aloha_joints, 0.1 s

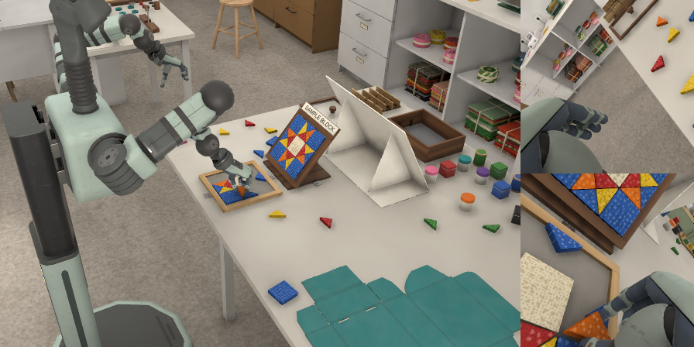R joints 119 2 49 118 69 18 46, 460 -94 887, 1 0 -100, 91 -42 1, 10, tips 13 23 105, 13 56 106, 6 37 56, -9 35 50. L joints 164 77 39 118 78 4 -45, 440 400 1050, -1 0 -100, -99 -17 1, 81, tips 13 10 103, 18 -89 104, 3 -89 105, -11 -90 102. Torso joints 722. Base. Camera -160 -1357 1929, 39 72 -57, 88 -48 0
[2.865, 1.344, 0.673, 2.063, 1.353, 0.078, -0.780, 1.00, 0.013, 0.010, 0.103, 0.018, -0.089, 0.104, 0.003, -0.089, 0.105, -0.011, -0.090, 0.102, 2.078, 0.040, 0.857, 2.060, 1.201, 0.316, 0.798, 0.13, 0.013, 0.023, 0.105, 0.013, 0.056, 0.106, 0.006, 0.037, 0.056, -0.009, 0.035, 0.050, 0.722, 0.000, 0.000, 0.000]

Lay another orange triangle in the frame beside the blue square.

[2.864, 1.343, 0.673, 2.063, 1.352, 0.078, -0.779, 1.00, 0.013, 0.010, 0.103, 0.018, -0.089, 0.104, 0.003, -0.089, 0.105, -0.011, -0.090, 0.102, 2.069, 0.040, 0.851, 2.059, 1.197, 0.327, 0.801, 0.00, 0.013, 0.029, 0.103, 0.014, 0.050, 0.105, 0.005, 0.037, 0.056, -0.009, 0.035, 0.050, 0.722, 0.000, 0.000, 0.000]
